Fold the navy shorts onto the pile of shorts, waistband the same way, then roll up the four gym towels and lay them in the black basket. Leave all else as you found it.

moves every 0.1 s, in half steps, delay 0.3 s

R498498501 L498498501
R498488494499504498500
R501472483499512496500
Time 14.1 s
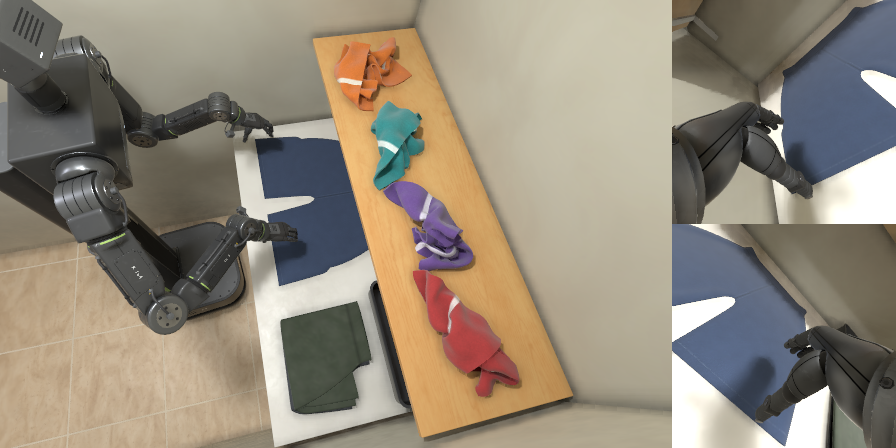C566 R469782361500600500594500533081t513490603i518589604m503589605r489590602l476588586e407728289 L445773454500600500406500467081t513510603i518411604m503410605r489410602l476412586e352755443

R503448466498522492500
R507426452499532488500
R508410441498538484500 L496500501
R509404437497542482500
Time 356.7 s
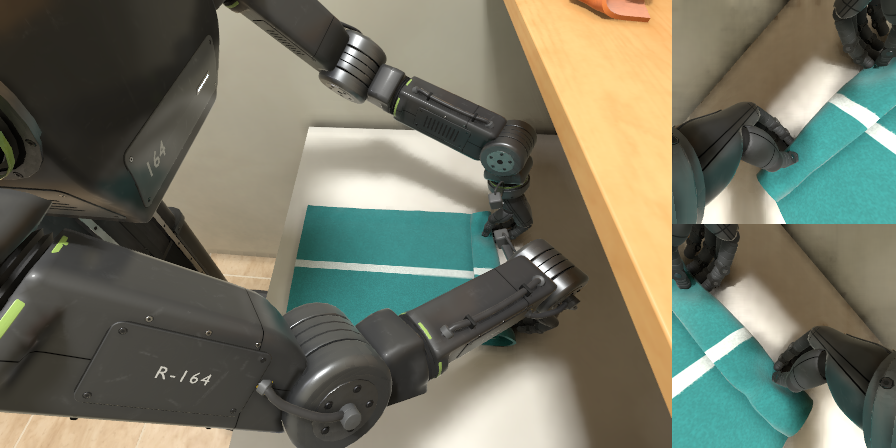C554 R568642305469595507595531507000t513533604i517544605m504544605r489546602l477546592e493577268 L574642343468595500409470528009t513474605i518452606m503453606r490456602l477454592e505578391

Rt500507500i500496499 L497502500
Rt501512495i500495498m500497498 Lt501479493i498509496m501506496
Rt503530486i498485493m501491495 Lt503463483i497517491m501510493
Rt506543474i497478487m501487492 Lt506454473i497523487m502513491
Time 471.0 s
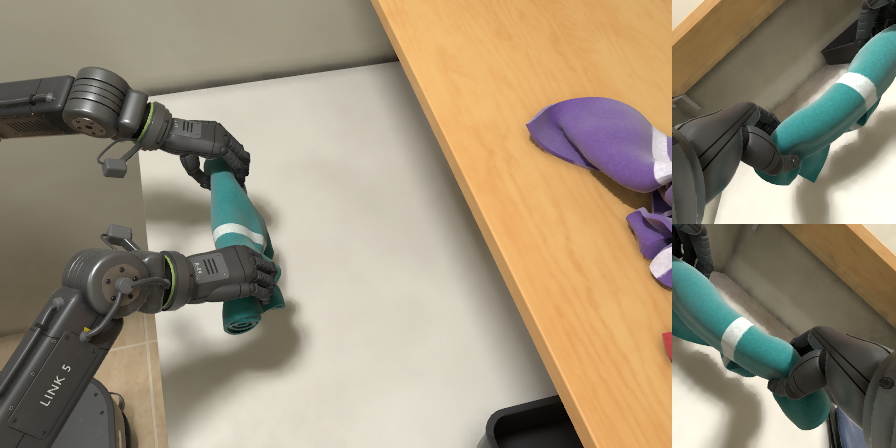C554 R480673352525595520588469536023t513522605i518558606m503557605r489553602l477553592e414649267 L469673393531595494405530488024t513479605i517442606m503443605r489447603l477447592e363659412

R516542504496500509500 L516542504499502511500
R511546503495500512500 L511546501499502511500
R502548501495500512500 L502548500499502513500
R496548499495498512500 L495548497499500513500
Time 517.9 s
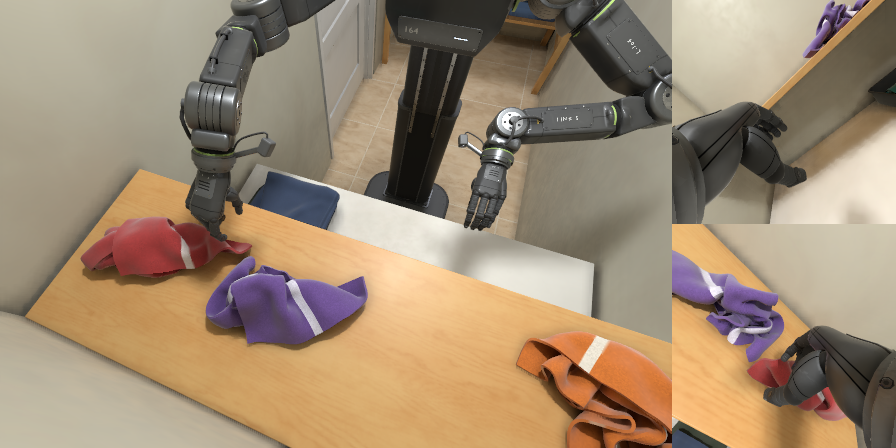C563 R446631319500600499463499407028t513510605i513566605m505536562r492534556l482533550e458598416 L565665339480585451531553579057t513496604i517426605m503426606r489426602l477424591e656631383

hold
hold
hold
hold
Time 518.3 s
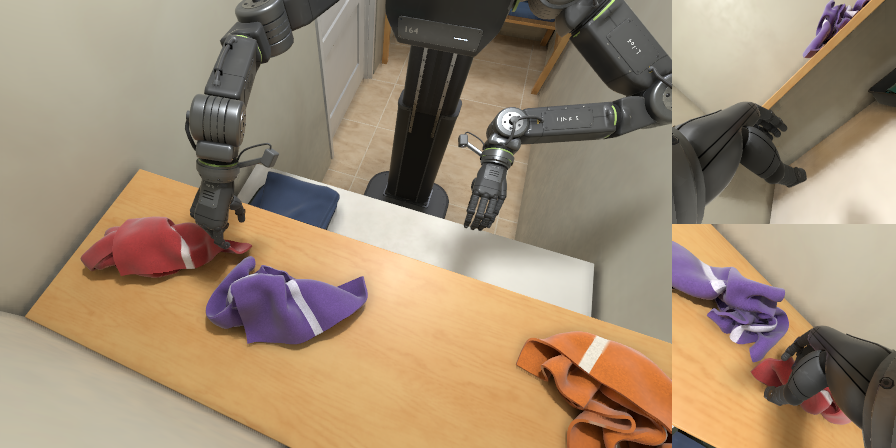C563 R446634318499600500463500407027t513511604i513567605m505536562r491533556l482533550e460600415 L565665339480585451531553579057t513496604i517426605m503426606r489426602l477424591e656631383

hold
R502498507
hold
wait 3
R500504500
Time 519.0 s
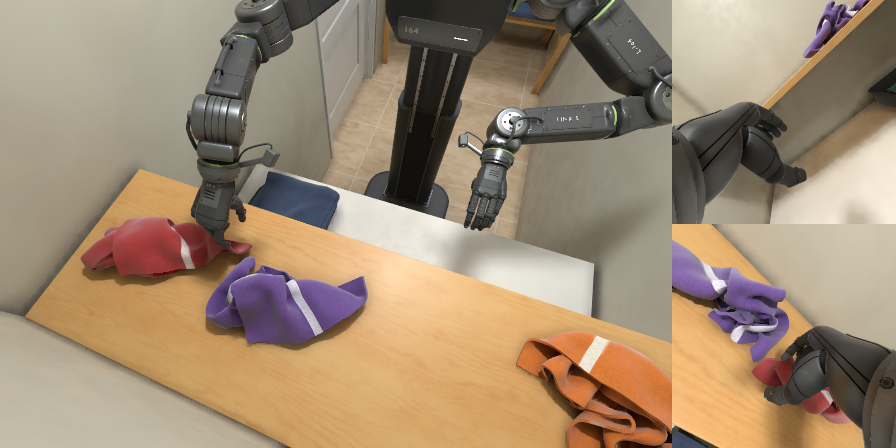C563 R447634318499600500463500407027t513511604i513567605m505536562r491533556l482533550e460600415 L565665339480585451531553579057t513496604i517426605m503426606r489426602l477424591e656631383

R500510497
R501518493
R501524493
R501528493
R500530494
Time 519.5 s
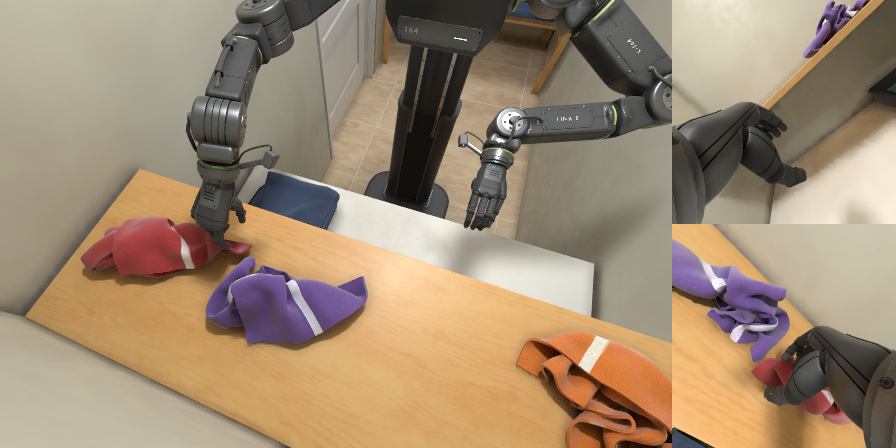C563 R446635317499600500463500407027t513511604i513567605m505536562r491533556l482533550e461600414 L565665339480585451531553579057t513496604i517426605m503426606r489426602l477424591e656631383

R500532497
R502534501
R500532503
R500528506
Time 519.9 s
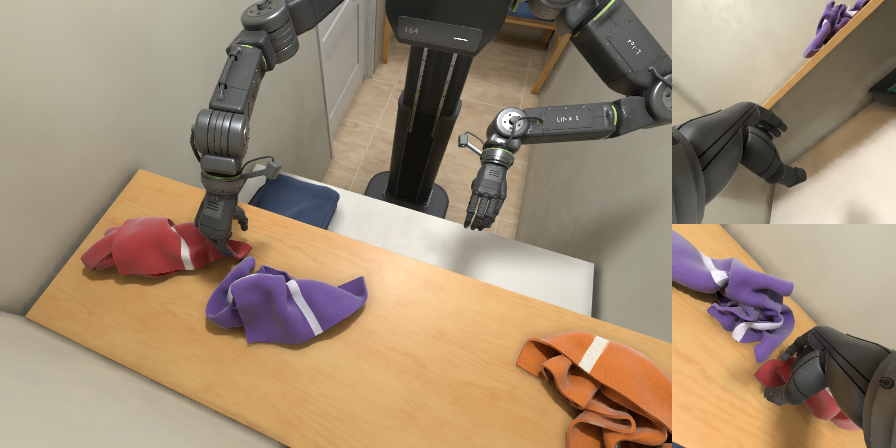C563 R446639316499600500463500407027t513511604i513567605m505536562r491533556l482533550e463602413 L565665339480585451531553579057t513496604i517426605m503426606r489426602l477424591e656631383

R499522504
R500516506
hold
hold
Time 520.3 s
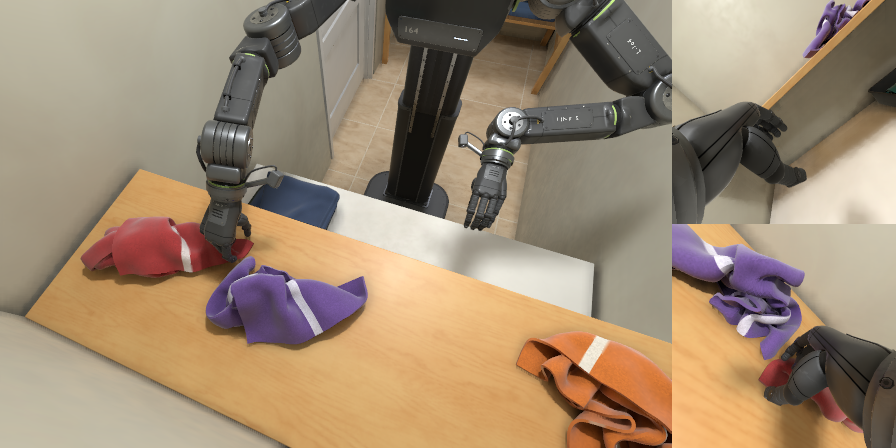C563 R446645315499600500463500407027t513511604i513567605m505536562r491533556l482533550e463605412 L565665339480585451531553579057t513496604i517426605m503426606r489426602l477424591e656631383

hold
hold
Rt500505500i500495500
hold
Rt500505500
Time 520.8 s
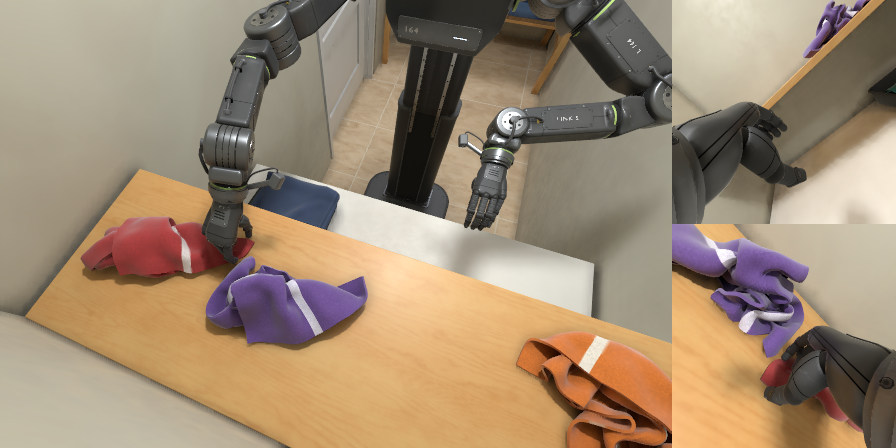C563 R446646315499600500463500407028t513511604i513567605m505536562r491533556l482533550e463606412 L565665339480585451531553579057t513496604i517426605m503426606r489426602l477424591e656631383

R500502506t500504500i500495500
Rt499504500i500495500
Rt499504500i500495500
Rt500504500i500495500
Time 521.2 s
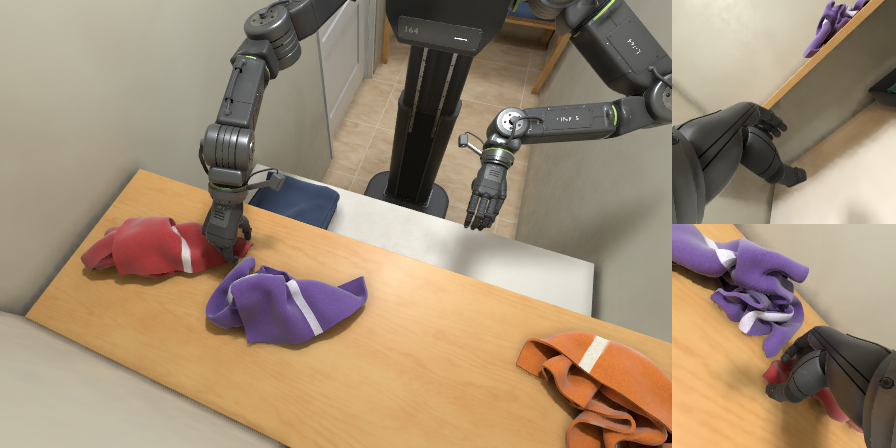C563 R446646315499600500463499407021t513516605i513564605m505536562r491533556l482533550e463606412 L565665339480585451531553579057t513496604i517426605m503426606r489426602l477424591e656631383

Rt500504500i500495500
Rt500504500i500495500
Rt500505500i500495500
Ri500494500
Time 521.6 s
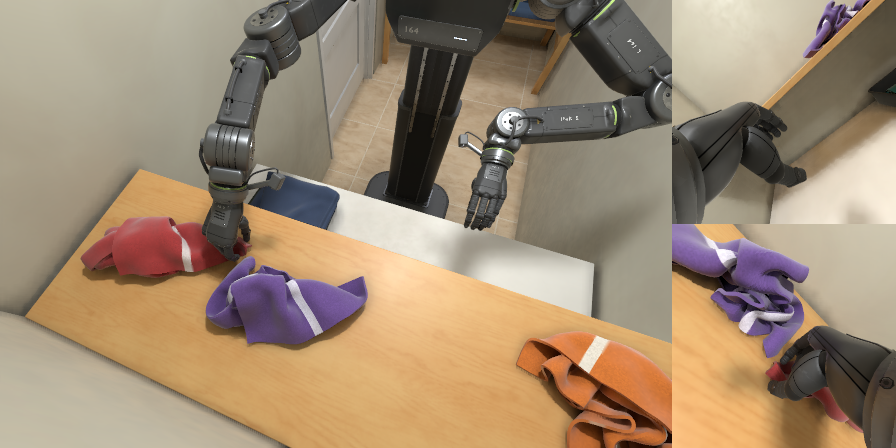C563 R446646315499600500463499407015t513521605i512560605m505536562r491533556l482533550e463606412 L565665339480585451531553579057t513496604i517426605m503426606r489426602l477424591e656631383

Rt500504500i501494500
Rt500505500i501494500
Rt500505500i501493500
Rt500505500i501493500
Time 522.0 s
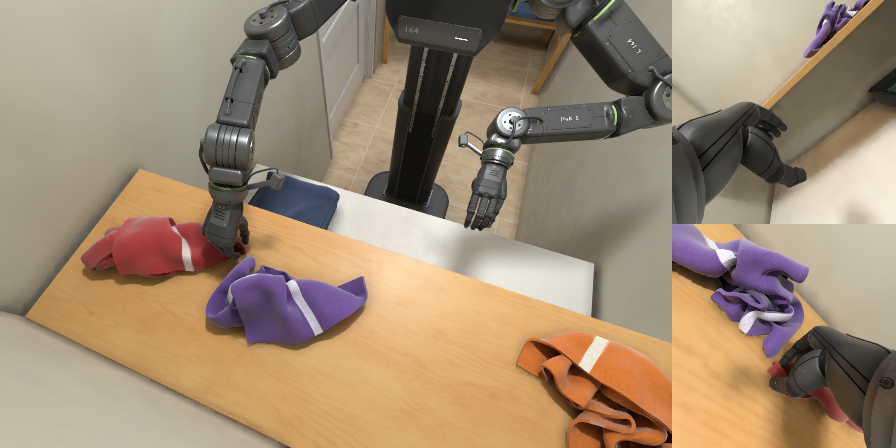C563 R446646315499600500463499407008t513525605i512556606m505536562r491533556l482533550e463606412 L565665339480585451531553579057t513496604i517426605m503426606r489426602l477424591e656631383

R500504506t500505500i501493500
Rt500505500i501492499
Rt500506499i501496499
Rt499508499i500497499
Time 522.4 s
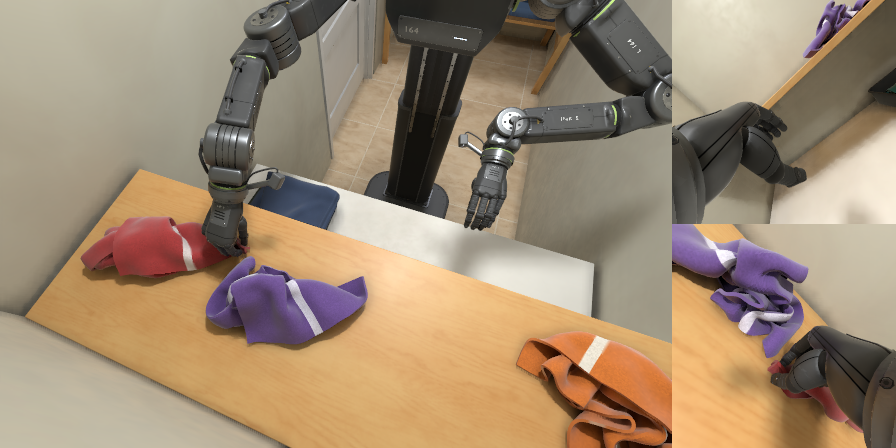C563 R446646315499600500463499407000t513530605i513550606m505536562r491533556l482533550e463606412 L565665339480585451531553579057t513496604i517426605m503426606r489426602l477424591e656631383

R500504506t500508499
R500496506498500499500t500509497i501490497
R499484507496500502500t503524488i505473488m500500498r500501498l500500499
R499466510492500504500t506537477i509460475m500500497r500500497l500500498e476486519
